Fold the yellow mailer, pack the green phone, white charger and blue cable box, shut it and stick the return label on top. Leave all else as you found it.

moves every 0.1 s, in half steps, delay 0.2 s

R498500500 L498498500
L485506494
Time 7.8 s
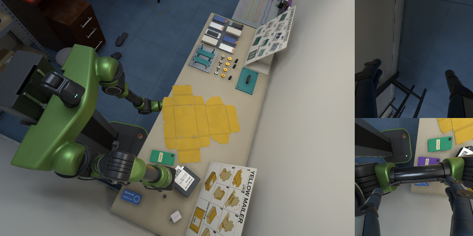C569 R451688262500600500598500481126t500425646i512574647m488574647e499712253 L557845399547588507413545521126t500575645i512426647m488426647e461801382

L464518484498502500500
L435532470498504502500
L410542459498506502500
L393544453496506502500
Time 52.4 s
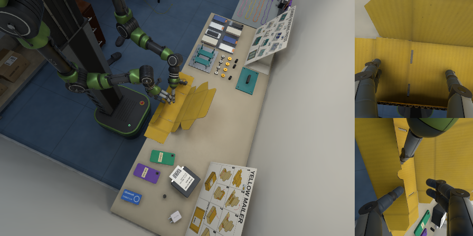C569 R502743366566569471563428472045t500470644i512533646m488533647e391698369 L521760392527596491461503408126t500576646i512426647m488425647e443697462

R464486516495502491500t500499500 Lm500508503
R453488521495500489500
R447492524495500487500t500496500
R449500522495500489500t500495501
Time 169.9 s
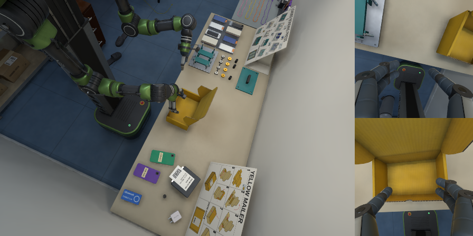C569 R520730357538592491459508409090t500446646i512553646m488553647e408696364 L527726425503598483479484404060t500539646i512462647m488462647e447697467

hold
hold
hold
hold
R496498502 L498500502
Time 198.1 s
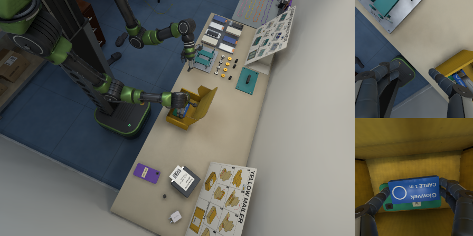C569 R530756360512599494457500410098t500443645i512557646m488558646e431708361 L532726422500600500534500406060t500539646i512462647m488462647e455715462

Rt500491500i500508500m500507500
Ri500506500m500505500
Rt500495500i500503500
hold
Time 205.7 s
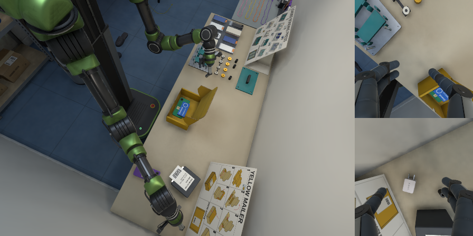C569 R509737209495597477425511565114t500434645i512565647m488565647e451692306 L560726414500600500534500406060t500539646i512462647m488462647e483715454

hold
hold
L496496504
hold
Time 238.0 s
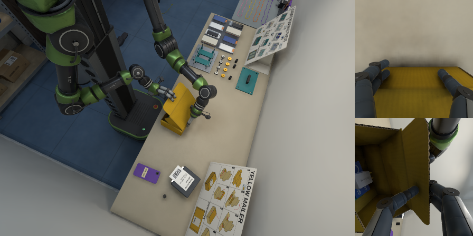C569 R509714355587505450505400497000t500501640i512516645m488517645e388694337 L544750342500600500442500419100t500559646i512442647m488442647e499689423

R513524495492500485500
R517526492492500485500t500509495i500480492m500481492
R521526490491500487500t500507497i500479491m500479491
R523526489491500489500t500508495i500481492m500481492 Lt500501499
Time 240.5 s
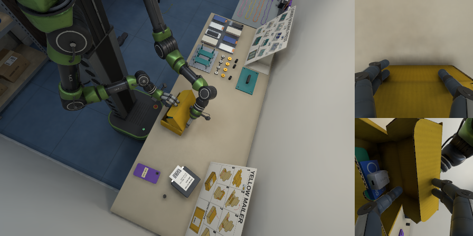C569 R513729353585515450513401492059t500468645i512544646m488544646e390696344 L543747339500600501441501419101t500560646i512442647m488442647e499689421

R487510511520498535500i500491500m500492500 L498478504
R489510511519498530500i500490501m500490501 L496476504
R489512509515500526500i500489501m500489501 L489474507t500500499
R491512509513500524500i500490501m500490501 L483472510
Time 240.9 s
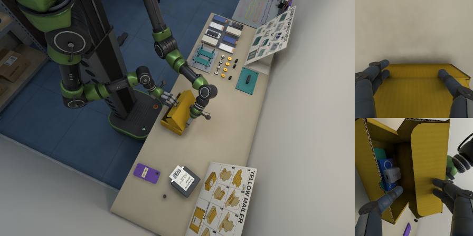C569 R510731354580538454533408481060t500468645i512545645m488546646e391696347 L542745340501600501441501419101t500560646i512442647m488442647e499689421

R491512509512500520500m500491500 L476470515
R491510509510500517500i500497500 L474470517
R491510507509500513500i500501500m500495500 L469468521
R491510507507500511500i500501500m500498500 L465466520
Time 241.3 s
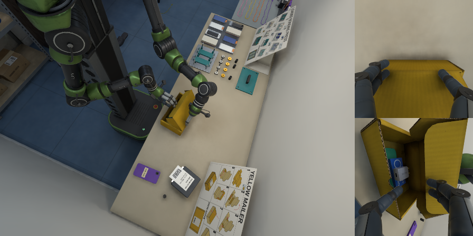C569 R508733356574552457545415474050t500469645i512534647m488537646e393698350 L541740341501600500441501419101t500560645i512442647m488442647e497690423

R493508505m500500501 L463466524500500502500t500500501
R493508505503500506500m500502500 L463468522t500499501
R495508505m500503500 L465474522
R495510505503500506500 L467482520
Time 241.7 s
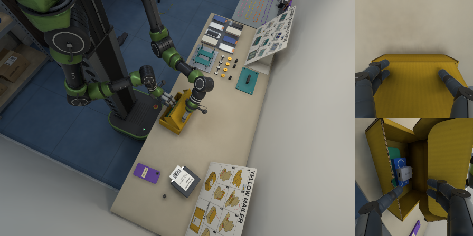C569 R507735357570559459551419470048t500469645i512535646m488533646e394698351 L535734344500600500441500419101t500560645i512442647m488442647e494693426

R495512505m500503500 L472490519
R493514505504498504500i500497500m500498500 L476498515
R493516505504498504500t500503500m500497500 L480504512
R493518505t500505499i500493500m500493500 L480508512
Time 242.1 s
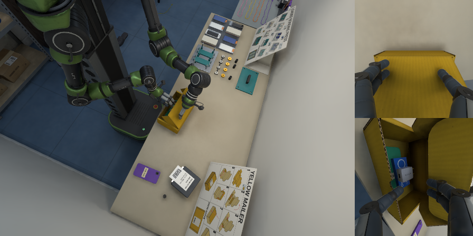C569 R506737357568561460553421469047t500470645i512534646m488534646e394698351 L530731347500600500441500419100t500559646i512442647m488442647e491695429

R493520505502500504500t500503499i500493499m500493499 L483510510
R493522505t500498501m500495500 L482512512m500501500
R491522507t500493502i500499500m500499500 L483514510
R491524507t500489503i500502501m500503501 L482514512
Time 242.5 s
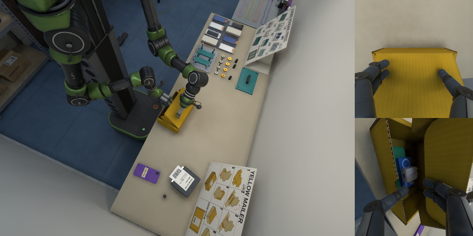C569 R504739358567563461555423468026t500482642i512526646m488526645e394698351 L527731348500600500441500419100t500559646i512442647m488441647e489696431

R491524507t500485504i500504501 L480518512m500502500
R491526507i500505501m500506501 L480522514t500501500
R489528507t500480506 L480526514m500503500
R489528507i500506501 L480528516
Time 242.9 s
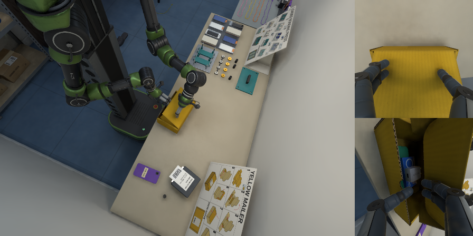C569 R503742359567563461555423468016t500491638i512524646m488523645e393697350 L526732349501600499441500419100t500558646i512442647m488440646e487697432

R480520512 L478532516t500502500m500504501
R468508518t500473510 L476534517t500502499
R455498527498500498500m500506501 L474540517m500505502
R444490532496500496500 L476540517
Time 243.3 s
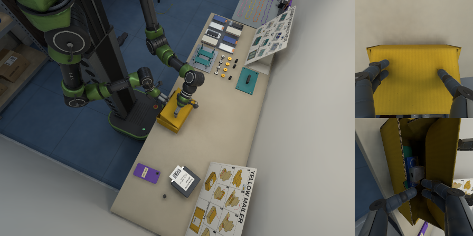C569 R500743361567564462555423468010t500497635i512524646m488523645e392697348 L524735350501600499441499419100t500559646i512442647m488440645e486697434

R450478530t500488504i500504501m500504502 L478538514t500501500
R455476527498500496500t500495501i500507501m500507501 L484532512m500505502
R468486518i500503500 L489522507t500500501
Rm500502500 L493520507t500499501
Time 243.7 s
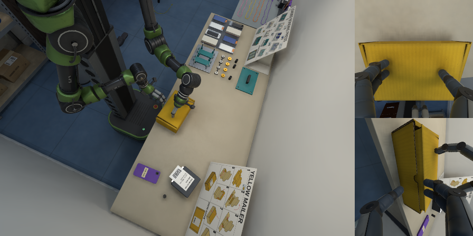C569 R492742365568562461553421469040t500471645i512528646m488528647e389695340 L520740352500600501441500420101t500560645i512442647m488442646e483699437

L493516505
L495518507t500499500i500501500
hold
L495516507
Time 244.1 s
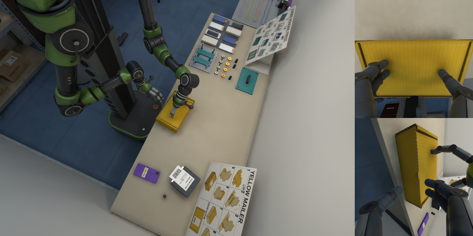C569 R489740367568561460553421469045t500468646i512530646m488530647e389693335 L519742353501600501441501420101t500560646i512441646m488443647e482699438

L497510506i500502501
L497502506m500503501
L500486504
L504468502t500499500m500502500
L508446497m500500499
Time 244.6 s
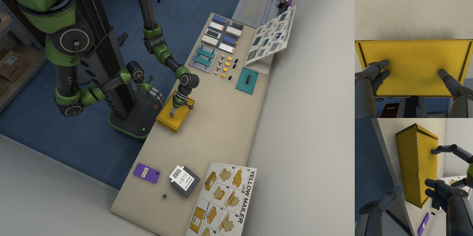C569 R489741367568561461553421469045t500468646i512530646m488530647e389693335 L519742353501600501440501420100t500560645i512441647m488443647e482699438

L509436495m500498499
L506452497i500499499m500497499
hold
L500492502i500499500
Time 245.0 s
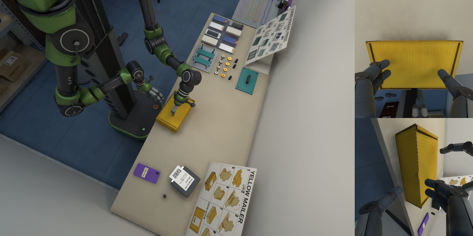C569 R489740367568561461553421469045t500468646i512530646m488530647e389693335 L520733352500600500441500419098t500559645i512443647m488444647e484699436

Lm500499500
hold
Rt500505500i500496500m500496500 L502498504498500500500t500495500i500504500m500505500
Rt500511500i500489500m500489500 L512494514489498505500t500488500i500511500m500513500
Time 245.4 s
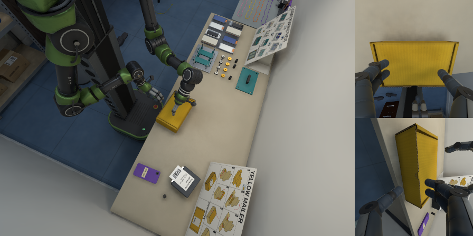C569 R489740367568561461553421469045t500468646i512530646m488530647e389693335 L521731352500600500441500419100t500559645i512442647m488442646e484698435

Rt500507498i500495499m500495499 L527488529480494514500t500488500i500511500
Rt500503500i500498500m500498500 L546478550465490524500t500488500i500512500m500513500
R500498504t500504500i500496500m500496500 L563470564454486531500t500488500i500512500m500512500
Rt500503501i500496501 L561472562454486531500t500488500i500512500m500512500
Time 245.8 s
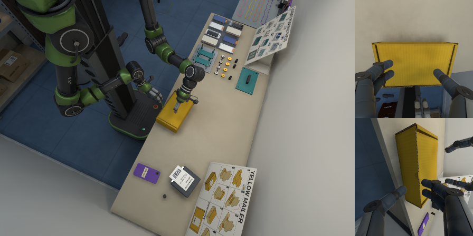C569 R489740367568561461553421469030t500477645i512524646m488523646e389693335 L523730355495600493443492418079t500548645i512451647m488453646e485699438

R502496502m500495500 L550476550461488524500t500488500i500512500m500512500
R521488492504496496500t500506498i500496499m500496499 L527486529476494513500t500488500i500512500m500512500
R543478477509492491500t500514495i500490497m500489497 Lt500488500i500512500m500512500
R574464454514488486500t500500501i500499500m500499500 L500498502t500488500i500512500m500512500
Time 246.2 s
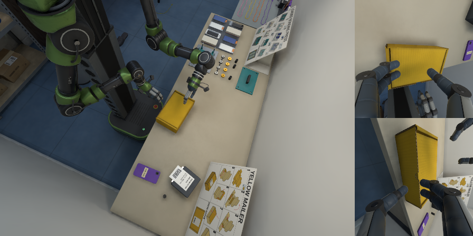C569 R489740367568561461553421469024t500479646i512520647m488520647e389693335 L533725364481592467453462421052t500534645i512465647m488467646e485700446

R595456433516486480500t500496502m500502501 Lt500488500i500513500m500512500
R603458412513486475500 Lt500490500i500513500m500511500
R597464395505486472500 L500500502t500494498i500505498m500505499
R583478377497488473500 Lt500497500i500503500m500502500
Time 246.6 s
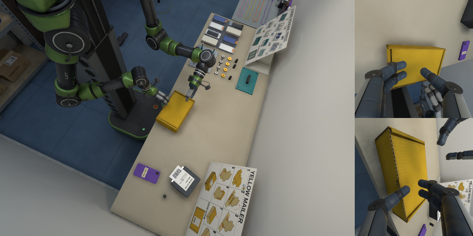C569 R502734359576559471549420466018t500482645i512518646m488517646e385694347 L534725364480591465454459421024t500520646i512479647m488480647e485701447

R568488365493490475500 Lt500495499i500505499m500504499
R553500357490494479500 Lt500487495i500511497m500510497
R538508353488496482500 Lt500499500i500501500m500501500
R522516352488498484500 Lt500503502i500499501m500499501
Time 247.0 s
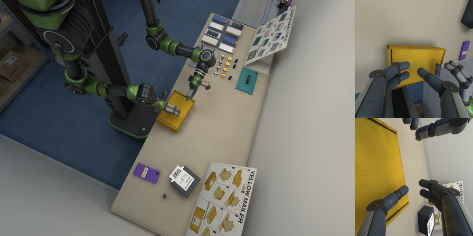C569 R517731338586546477539413469022t500480646i512519647m488519647e391697366 L534725364480591465454459421012t500514645i512485646m488485646e485701447

R508522350486500486500 Lt500507503
R494528350485502488500
R479532353485504492500
R465532357485506494500
